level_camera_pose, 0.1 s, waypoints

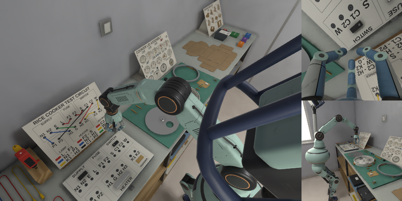R -170 850 551, 0 100 -1, -95 0 30, 26, tips 0 -21 146, 18 11 147, -18 10 146. Base. Camera 967, 3 74 67, 100 -4 0
R457712388500600499405500530026t500500500i500500500m500500500 B500500500

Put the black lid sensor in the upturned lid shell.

R457712388499600500405499531026i500500499 B500473500
